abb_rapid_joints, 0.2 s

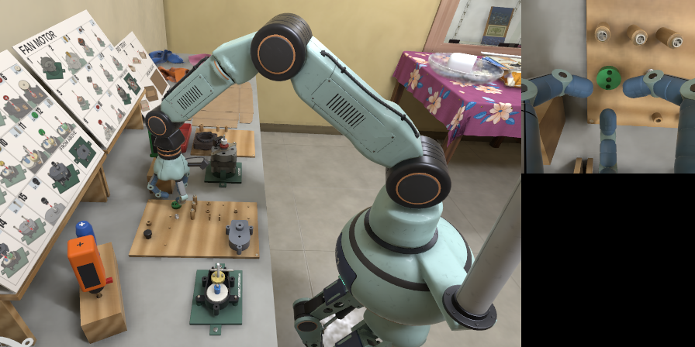R joints 20 43 84 4 46 -86, 523 -192 35, -1 1 -100, 43 90 0, 33, tips 0 -25 133, 21 12 133, -21 12 133. Torso joints 276. Base. Camera 357 527 671, -9 -80 -60, -100 5 8
MoveAbsJ [19.5,42.9,84.4,3.9,46.1,-86.4], vmax, fine, tool0;
g_MoveTo 33.0;
Set_thumb [0.0,-24.7,132.7];
Set_index [21.0,12.1,132.7];
Set_middle [-21.4,12.3,132.7];
Set_torso [276.3];
Set_base [0.0,0.0,0.0];

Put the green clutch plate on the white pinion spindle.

MoveAbsJ [19.4,44.4,85.0,3.9,43.8,-86.4], vmax, fine, tool0;
g_MoveTo 33.1;
Set_thumb [0.0,-24.8,133.5];
Set_index [21.1,12.2,133.0];
Set_middle [-21.6,12.2,133.1];
Set_base [-0.1,0.0,0.0];
